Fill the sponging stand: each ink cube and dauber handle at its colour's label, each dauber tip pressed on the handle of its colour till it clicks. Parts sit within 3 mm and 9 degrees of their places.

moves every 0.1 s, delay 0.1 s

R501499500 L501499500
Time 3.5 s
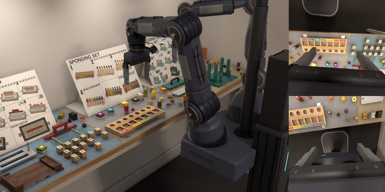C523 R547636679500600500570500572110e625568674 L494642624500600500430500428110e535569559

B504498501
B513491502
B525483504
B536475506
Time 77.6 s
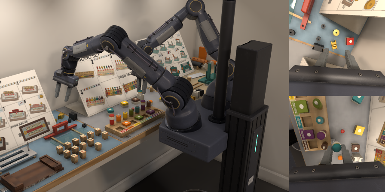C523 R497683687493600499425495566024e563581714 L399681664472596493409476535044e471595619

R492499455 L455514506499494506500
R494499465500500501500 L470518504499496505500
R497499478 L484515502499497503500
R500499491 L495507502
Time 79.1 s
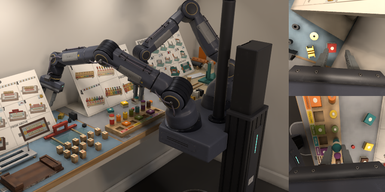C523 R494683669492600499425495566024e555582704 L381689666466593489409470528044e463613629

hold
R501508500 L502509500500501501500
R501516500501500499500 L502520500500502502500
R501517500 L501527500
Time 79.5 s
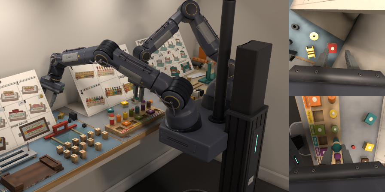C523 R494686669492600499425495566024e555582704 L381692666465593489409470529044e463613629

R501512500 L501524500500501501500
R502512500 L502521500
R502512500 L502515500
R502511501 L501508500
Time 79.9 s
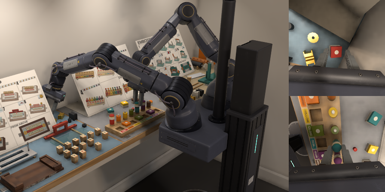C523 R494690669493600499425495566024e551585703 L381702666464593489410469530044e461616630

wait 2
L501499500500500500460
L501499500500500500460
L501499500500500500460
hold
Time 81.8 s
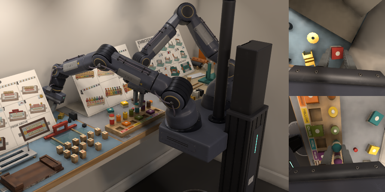C523 R494692669493600499425495566024e551585702 L381703666465593489410469530034e461618630

hold
hold
R501500501500500500510 L501490500
R501499501500500500508 L502480499
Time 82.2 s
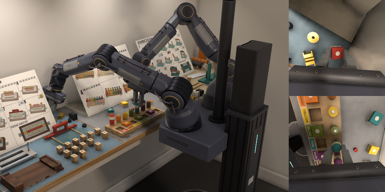C523 R494692669493600499425495566024e551585702 L381703667465593489410469530034e461618631

L504469498
L507463496
L515462488
L525467480500501500500
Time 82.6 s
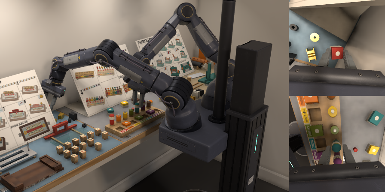C523 R494692669493600499425495566032e551585703 L382692666464593489410469530034e463611628

L538479479500506500500
R502498499 L548492483499511500500
R502491500 L554499489499514499500
R501482501500501500500 L555499494499515499500
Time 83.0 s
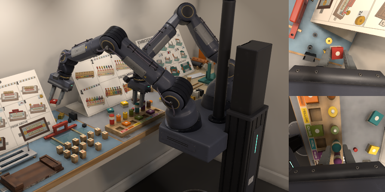C523 R494691669493600499425495566032e551585703 L396683658463593492413468537034e472594618

R500474505500501499500 L556500498499515499500
R500469512500502499500 L557502499499515499500
R500473527500502498500 L556505499499514499500
R498480541500502498508 L554508499499513500500
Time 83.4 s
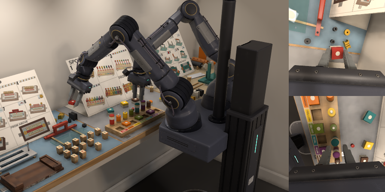C523 R494682671494600500426496567032e555582704 L419684657463593499423469555034e483582610

R497489551500502498500 L552514499500510500500e513491494
R496495553500503499500 L546520499500506499500
R496502553500503499500 L532523499
R497508552501502498500 L518524499
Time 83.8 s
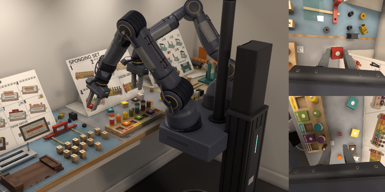C523 R492676690497600499428498570032e560582713 L440689656463593504431470566034e489578608

R498521543501502498500 L507523500
R498531533500502498500 L503521499
R499532520500502499500 L501518499
R501526509 L501514500
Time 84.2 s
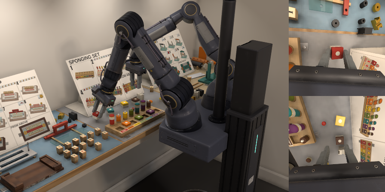C523 R490684708500600500431500572040e558588720 L444699656464593504431470567034e486580614

R501514501 L501507500
hold
hold
hold
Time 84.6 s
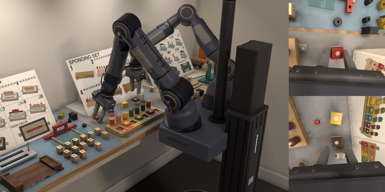C523 R490692711500600500431500573040e556591722 L444703656464593504432470567034e484582617

hold
hold
L500500500
hold
hold
L501500499500500501512
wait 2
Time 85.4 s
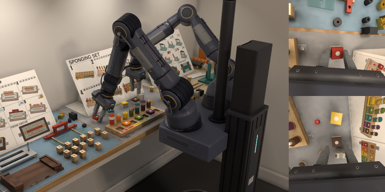C523 R490692711500600500431500573040e556590722 L444703656463593504432470567034e484582617

hold
R501501500 L500499500500500499500
R501509500500501500500 L500498500499500496500
R501517500 L501499500499499492500
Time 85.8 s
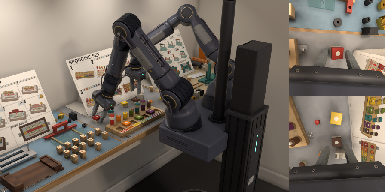C523 R490692711500600500431500573040e556591722 L444704656463593504432470567046e484582617

R501522499 L501500500499499488500
R502522499 L501500500499499486500
R501519500 L502500500499499486500
R501514500500500500460 L502500500498499487500
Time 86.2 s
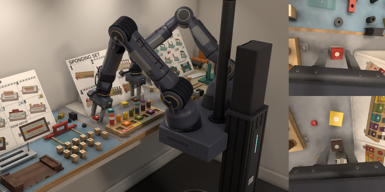C523 R490700710500600500432500573040e552594722 L444704656478597502427482566046e480585612

R501507500 L502500500498500489500
L502500500499500491500
L502499500500500493500
R501499500 L501499500500500495500
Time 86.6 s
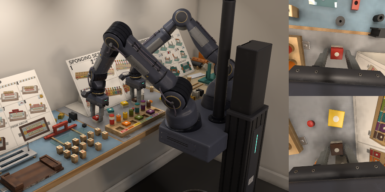C523 R490704711500600500432500573040e550596722 L444704656495600500425496566046e475589608

L501499501500501497500
hold
L501499500500500500500
L501499500500500500460
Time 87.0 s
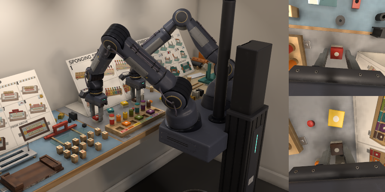C523 R490704711500600500432500573031e550596722 L444704656500600500425500566046e474591608

L501499500500500500460
L501500500500500500460
hold
L501499500500500500460
hold
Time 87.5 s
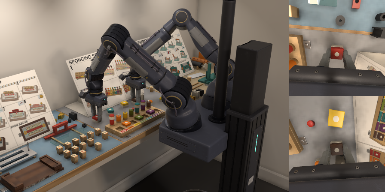C523 R490704711500600500432500573031e550596722 L444704656500600500425500566031e474591608

hold
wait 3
R501491500 L501491499
R501481500 L502482499
R502470499 L504471498
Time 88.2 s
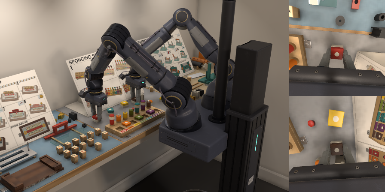C523 R490702711500600500432500573031e551595722 L444702656500600500425500566031e474591607

R505464497 L506465496
R509455493 L511459491
R514455487 L518459485
R524466477500499500500e524480493 L526466477
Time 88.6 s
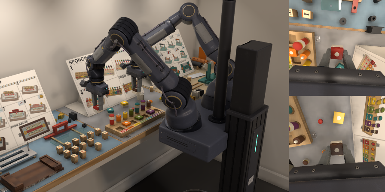C523 R492686709500600500432500573031e558588721 L447687654500600500425500566031e482584602

R532483468500498499500 L533477471
R534494461500497500500 L537488466
R532498456500496500500 L539496464
R531502455500495500500 L538501463
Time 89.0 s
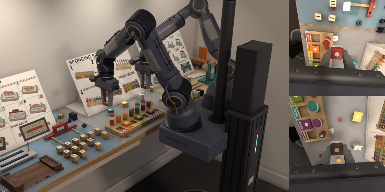C523 R505679695500600500430500571031e567580717 L461679641500600500425499566031e498574592

R529507456500495499500 L534505463
R523521464500497500500 L524520472
R516534474500498500500 L514535484
R509535486 L506537494
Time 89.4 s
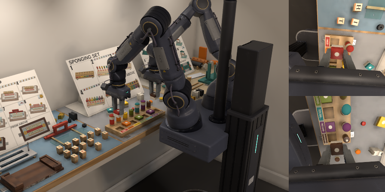C523 R515685678500600501426499567031e568577710 L473685628500600500425500566031e511570587

R504527494 L503527498
R502515499 L502514499
R502505500
L501499500
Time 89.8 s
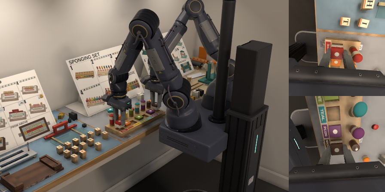C523 R517695676500600501425500567031e560580707 L474695627500600500425500566031e502573589

hold
R501500500
R501502500 L501502501
R502505500 L500506501499500501500
R502508500 L501509501
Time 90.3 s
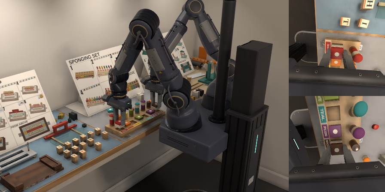C523 R517696676500600501425500567031e560580707 L474695627500600500425500566031e501573589

R501510500 L501509500
R501510500499500500500 L501509500
R501509500 L501509500
R501505500 L501506500
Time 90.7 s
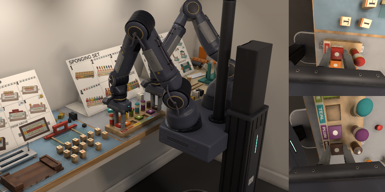C523 R517700676500600500425500567031e557582707 L474699627499600499425500566031e497575591

hold
hold
R501500500
R501500500500500500510 L501499500500500500510
R501500500500500500508 L501499500500500500508
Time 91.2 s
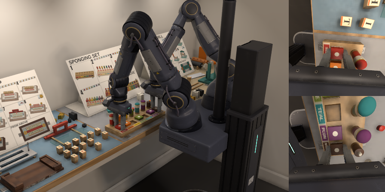C523 R517701676500600500425500567031e556582707 L474701627499600499425500566031e495576592

hold
hold
hold
hold
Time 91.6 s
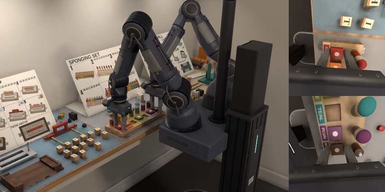C523 R517701676500600500425500567039e556582707 L474701627500600499425500566039e495576592

R502498500 L501498500
R503491501 L501491500
R504483503 L501482500
R510476508 L501472500
R518474514 L502465503
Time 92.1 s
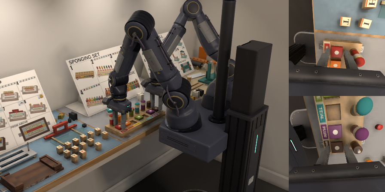C523 R517698676500600500425500567039e559581708 L474697627499600499425500566039e499574590

R529478522500501500500 L502461514
R536484528500503500500 L502463527
R540490532500503500500 L502471540500502500500
R541495533500503500500 L503481547500505500500
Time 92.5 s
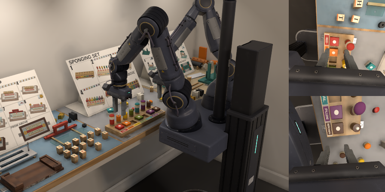C523 R528689685500600500427500568039e576574713 L474682633499600499425500566039e509571588

R542500533501503500500 L503489552500507500500
R539504530501503500494 L503494553500507500500
R530508522500503499500 L503497553501507500500
R520510515 L503498553501507500500
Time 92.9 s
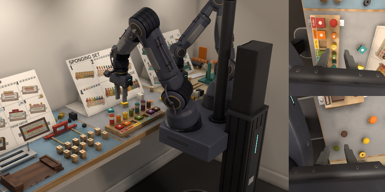C523 R544688698499600500430499571039e594571715 L475677654499600499431500572039e499573595

R509507507 L502501552501507500500
R504503502 L502503552501507500500e473518537
L503507552501507500500
L503512549500507500500
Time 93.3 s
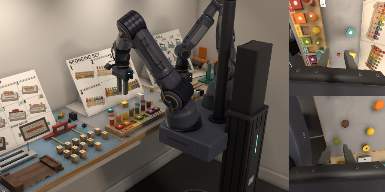C523 R550692702500600500431500572033e596571716 L475677677499600500439500579039e487579610

R500499499 L503520545500507500500
L502526538501506500500
L501527525501505500500
L500523512501504500500
